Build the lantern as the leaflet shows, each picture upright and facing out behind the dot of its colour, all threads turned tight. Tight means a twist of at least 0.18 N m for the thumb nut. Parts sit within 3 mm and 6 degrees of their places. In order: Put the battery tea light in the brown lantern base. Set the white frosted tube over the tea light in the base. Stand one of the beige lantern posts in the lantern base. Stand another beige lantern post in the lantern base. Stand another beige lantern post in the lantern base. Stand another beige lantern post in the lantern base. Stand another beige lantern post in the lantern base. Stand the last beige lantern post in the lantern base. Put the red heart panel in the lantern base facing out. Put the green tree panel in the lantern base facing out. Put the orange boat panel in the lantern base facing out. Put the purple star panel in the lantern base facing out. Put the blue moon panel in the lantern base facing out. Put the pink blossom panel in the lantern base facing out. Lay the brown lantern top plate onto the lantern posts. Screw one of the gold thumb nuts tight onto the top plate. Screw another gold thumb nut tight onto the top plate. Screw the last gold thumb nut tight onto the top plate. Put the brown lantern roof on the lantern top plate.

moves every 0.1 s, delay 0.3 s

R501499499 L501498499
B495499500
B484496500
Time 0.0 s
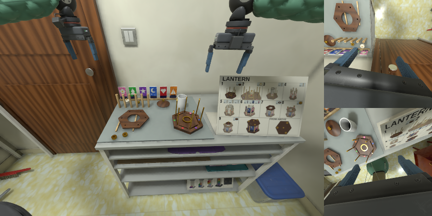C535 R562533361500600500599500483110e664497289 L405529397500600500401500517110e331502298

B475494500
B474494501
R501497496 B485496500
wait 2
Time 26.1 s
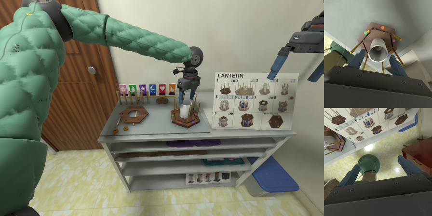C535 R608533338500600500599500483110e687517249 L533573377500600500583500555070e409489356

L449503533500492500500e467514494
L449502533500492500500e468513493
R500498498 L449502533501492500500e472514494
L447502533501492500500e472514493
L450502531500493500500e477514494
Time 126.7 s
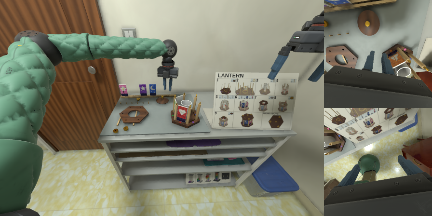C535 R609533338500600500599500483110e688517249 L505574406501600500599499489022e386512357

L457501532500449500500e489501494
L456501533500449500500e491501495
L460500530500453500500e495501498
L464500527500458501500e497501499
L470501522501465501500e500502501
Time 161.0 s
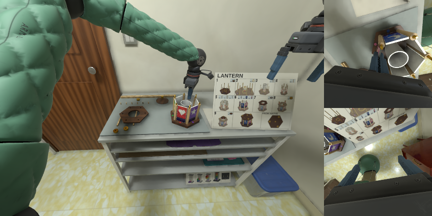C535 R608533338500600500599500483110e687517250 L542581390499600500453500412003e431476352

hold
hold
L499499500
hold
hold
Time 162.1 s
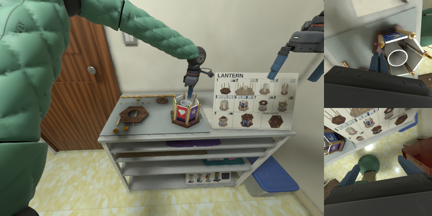C535 R608533338500600500599500483110e687517249 L542580389500600500453500412003e430475351

L499503500
L499505500
L499505499
L499503499
hold
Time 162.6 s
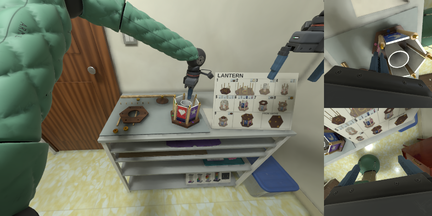C535 R608533338500600500599500483110e687517249 L542582389500600500453500412003e431476351

hold
L499499499500500500510
L499499499500500500505
hold
hold
hold
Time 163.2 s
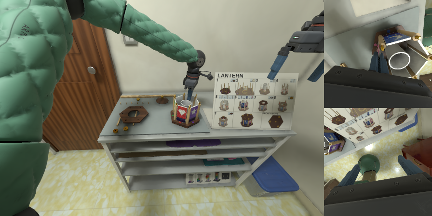C535 R608533338500600500599500483110e687517249 L542583389500600500453500412006e431476352

hold
hold
hold
L498497499
L498492499
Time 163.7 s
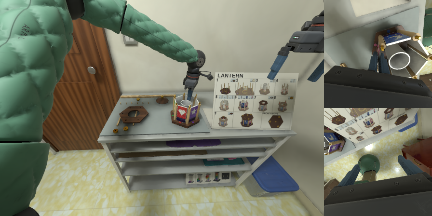C535 R608533338500600500599500483110e687517249 L542583389500600500453500412006e431476352

L499485499
L499480499
L499478499e503496497
L499482499
L499487499
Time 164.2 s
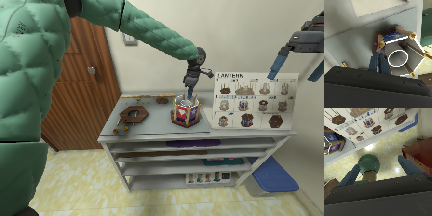C535 R608533338500600500599500483110e687517249 L542578389500600500453500412006e430475350

L499493500
hold
hold
hold
hold
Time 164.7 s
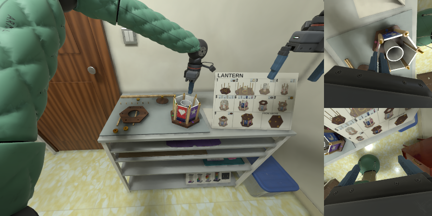C535 R608533338500600500599500483110e687517249 L542573389500600500453500412006e429472349

L498490499500502500540
L494482499500504500540
L479479499500507500540
L463484499500511499536e468502497
L450500500500511499500
L444518499500510500500
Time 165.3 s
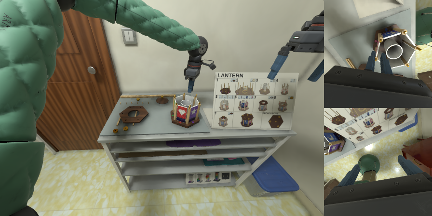C535 R608533338500600500599500483110e687517249 L538567389499600500448499415046e424472347

L444527499500510501500e457520502
L444528500500510500500e458519499
L445526499500509500500e458520497
L443527499500509500500e456523496
L444527499500509500500e457525494
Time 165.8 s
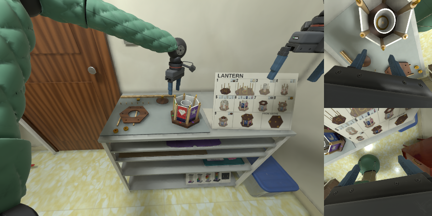C535 R608533338500600500599500483110e688517249 L512574390500600500433500426063e398478344

L445526499500509500500e456528493
L448525499500509501500e453543497
L455522500500507501500e453554500
L466522500500506500500e464550501
L478521499500505500500e477541503
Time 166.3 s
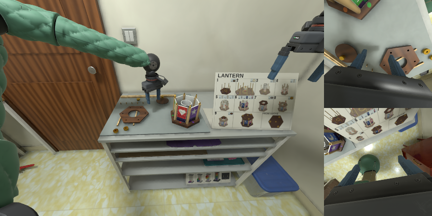C535 R609533338500600500599500483110e688518249 L480590390500600500420500440063e371493340

L489516499500504501500e489528505
L496510499e499513505
Le504504505
hold
hold
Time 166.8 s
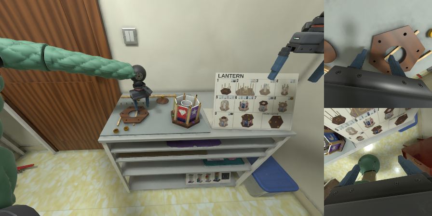C535 R609533338500600500599500483110e689518249 L470600390500600500415500447063e359511339

hold
L499499500
hold
hold
hold
L499503499
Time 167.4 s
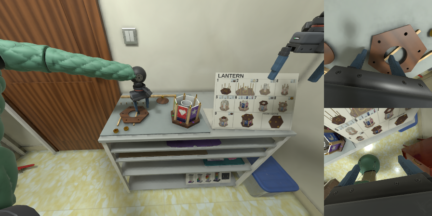C535 R609533338500600500599500483110e688518249 L470601390500600500415500447063e358511340

L499508499500501499500
L500510500
L499508500
L499504499
hold
hold
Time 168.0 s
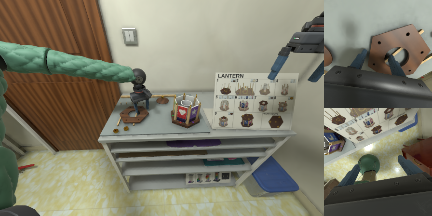C535 R609533338500600500599500483110e688518249 L470605390500600500415500447063e358513340

L499498500501500500474
L499499500
hold
hold
L500498499
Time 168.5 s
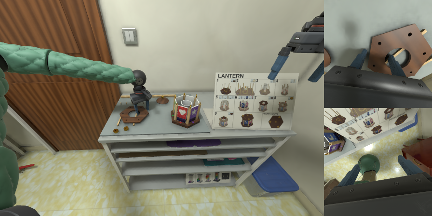C535 R609533338500600500599500483110e688518249 L470606390500600501415501447045e358513340

L500492499
L499482499500502500500e503493499
L499466499500504500500e501488496
L500452499500506500500e501485494
L502445499500508500500e503483494
L507444498500509500500e507482497
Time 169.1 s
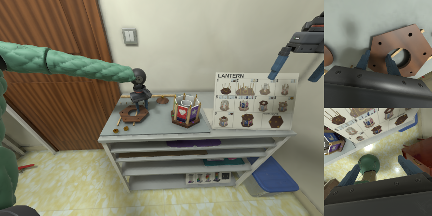C535 R609533338500600500599500483110e688518248 L470598390501600501413501450045e358510338

L521449496499510501500e519479506
L535461494499510501500e531480515
L549475493500510500500e541482522
L555489491500509500500e547487526
L557496491500509500500e551490527
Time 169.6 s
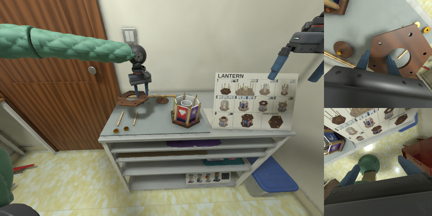C535 R609533338500600500599500483110e689518249 L477573389500600500407500464045e364499338

L556499491500509499500e551493525
L557498490500508499500e553494525
L556499490500508500500e553496523
L551499491501507500500e550499520
L546499492501507499500e545501516
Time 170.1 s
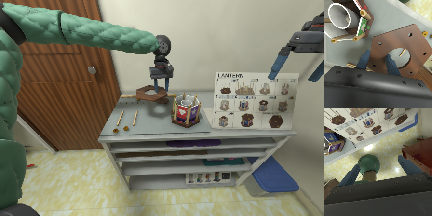C535 R609533338500600500599500483110e688518249 L510568384500600499402500482045e390492350

L539498494500506499500e540502513
L532498494500505500500e535503511
L525498496500504500500e529503509
L520499496500503499500
L511501497
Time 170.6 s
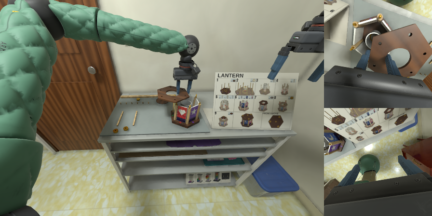C535 R608532338500600500599500483110e687517249 L533568380500600500400500493045e412490357

L502503499
hold
hold
hold
hold
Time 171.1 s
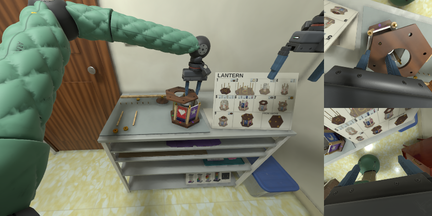C535 R608533338500600500599500483110e687517249 L541570379501600500400501497045e417491358

hold
hold
L504499497
L509499495500501501500
L514500494
L517500493
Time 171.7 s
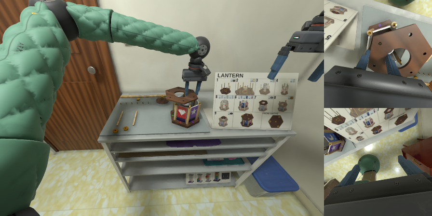C535 R608532338500600500599500483110e688517249 L541570379501600500400501497045e418491359

L513500495
L507499497e512502503
L502500498500500499500e508502502
L500501498
L499501499
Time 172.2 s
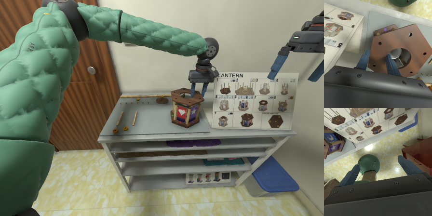C535 R608533338500600500599500483110e687517249 L549571377500600500400500498045e425491360

L499501499
L499501499
L499501499
L499501499
L499501499
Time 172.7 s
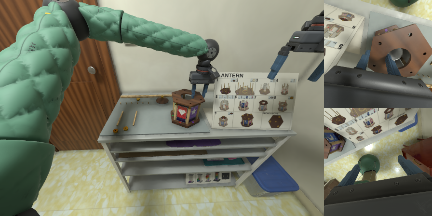C535 R608533338500600500599500483110e687517249 L549572376500600500400500498045e425491360

hold
hold
hold
L498503500501500500500
L498507500
L499508499
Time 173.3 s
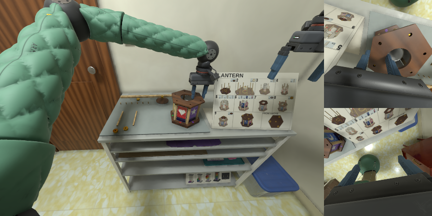C535 R608533338500600500599500483110e687517249 L549573376500600500400500498045e425491360

L499505499
L499502499
hold
L499499498
hold
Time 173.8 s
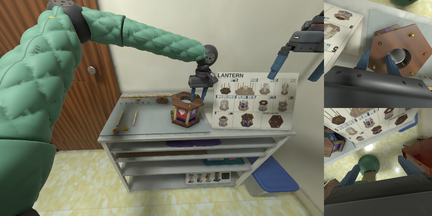C535 R608533338500600500599500483110e687517249 L549577377501600500400501498045e426493361

L499499499500500500513
hold
hold
hold
L499498499
L499490499
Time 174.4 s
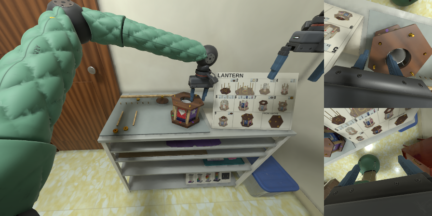C535 R608533338500600500599500483110e687517249 L549577376501600500400501498058e426493361

L499479499500498500500
L498463499500493500500e503484492
L495452498500489500500e499478488
L480457494500485500500e485480486
L462474490500482500500e469486486
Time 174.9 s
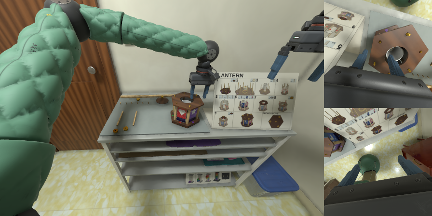C535 R608533338500600500599500483110e687517249 L549566376500600500400500491058e425489358

L449498488500483500500e459496488
L444516486500484500500e454503490
L445525486500486500500e456508491
L445525485500487500500e455509489
L445525484499487500500e455512488
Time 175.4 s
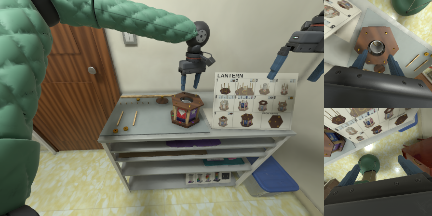C535 R608532338500600500599500483110e688517249 L529561372500600501407501464058e406481350

L445524485499487500500e455514487
L444524485500486500500e455515484
L444524486500486501500e455517483
L444525485500487501500e455520481
L444525485500487500500e454522478
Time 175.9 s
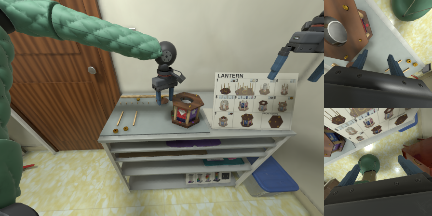C535 R609533338500600500599500483110e688518249 L496577363501600501421501439058e378487341

L444525485500486500500e453524475
L445525485499486500500e453530474
L450523486499488501500e454547479
L455521488500489501500e454559480
L465521491500490500500e467547483
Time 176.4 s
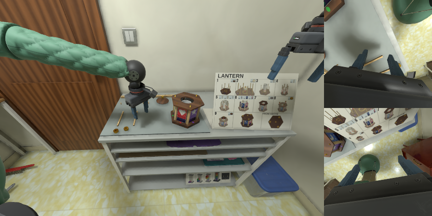C535 R609533338500600500599500483110e688518249 L466591355501600500439501421058e351500326

L476520494500492500500
L489515497500495501500
L497511498500497501500
L500504499
hold
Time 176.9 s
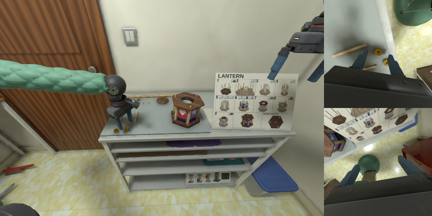C535 R609533338500600500599500483110e689518249 L453601352500600500451500413058e335520317

hold
hold
hold
hold
hold
L500499500
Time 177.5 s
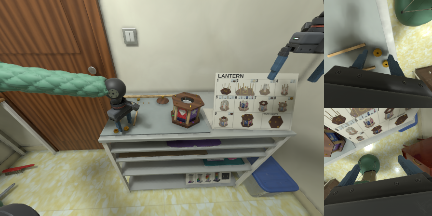C535 R609533338500600500599500483110e689518249 L453602352500600500452500412058e334520317

L501499500
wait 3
L499504499500500500484
L500509499
L500511499
L500509500e500510506
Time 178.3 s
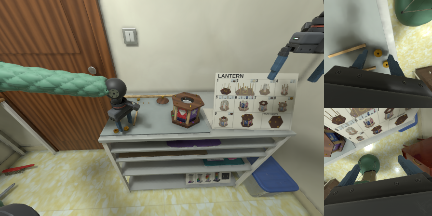C535 R609533338500600500599500483110e689518249 L453602352500600500452500412058e335521318

L499504499
L499501499
hold
hold
L500498499500500500480
